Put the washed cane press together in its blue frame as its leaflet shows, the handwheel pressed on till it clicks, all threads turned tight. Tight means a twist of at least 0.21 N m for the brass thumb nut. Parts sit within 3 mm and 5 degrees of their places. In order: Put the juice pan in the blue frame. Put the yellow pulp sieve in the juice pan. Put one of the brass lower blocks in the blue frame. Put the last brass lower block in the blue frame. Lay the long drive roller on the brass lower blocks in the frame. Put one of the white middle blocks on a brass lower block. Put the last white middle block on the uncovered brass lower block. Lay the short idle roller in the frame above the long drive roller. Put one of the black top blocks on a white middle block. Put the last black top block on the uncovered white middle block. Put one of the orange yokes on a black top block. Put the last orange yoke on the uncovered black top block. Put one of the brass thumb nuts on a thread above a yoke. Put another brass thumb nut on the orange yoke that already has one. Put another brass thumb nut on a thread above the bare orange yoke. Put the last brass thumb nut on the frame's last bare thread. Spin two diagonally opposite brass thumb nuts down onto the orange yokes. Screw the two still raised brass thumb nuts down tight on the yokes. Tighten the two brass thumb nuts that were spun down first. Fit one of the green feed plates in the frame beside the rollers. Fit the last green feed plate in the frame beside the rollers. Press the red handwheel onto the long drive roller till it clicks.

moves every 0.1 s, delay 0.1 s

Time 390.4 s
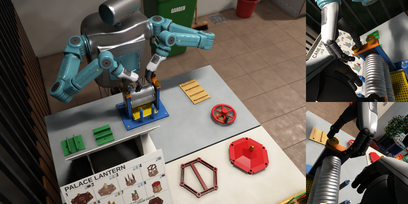C550 R473746485500600500600500490036t515521625i521573625m504572625e390737470 L500746503500600500559500581044t527488625i521428625m504428625e572727556

R482490514500483500500 L512490485t489495499m500499500
R477495517500481500500 L510501486t501491500
R479501516500481501500 L508513489t506491500
R483507514501483501500 L505517494
R487512510501487500500 L502513499t503497500
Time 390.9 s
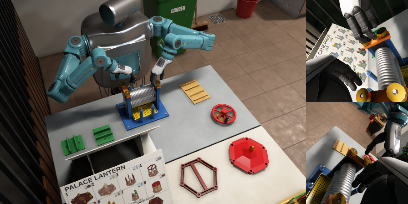C550 R463743492500600500598500521038t515520625i521573625m504573625e386737470 L506747496500600501560500580040t513482624i521427625m504427625e572727556

R493517505500493500500 L500507501
R498516502
R500510500
hold
hold
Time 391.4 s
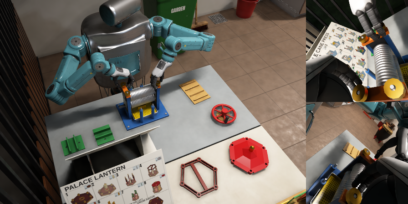C550 R461749494500600500595500530038t515520625i521573625m504573625e382742472 L506749497500600500560500580038t515480624i521427625m504427625e573729557

R506498506t500503500i500499500m500498500 L499498491t500499500i500502500m500502500
R512497512m500499500 L498497482i500501500m500501500
R513498513t501510498i500496499m500498499 L497498482t501492499i500505499m500503499
R512499510t501522495i500490498m500496498 L496500486t502481496i500510498m500505498
R513500505t502534492i499485497m500493498 L493500490t504469492i500515496m500508497
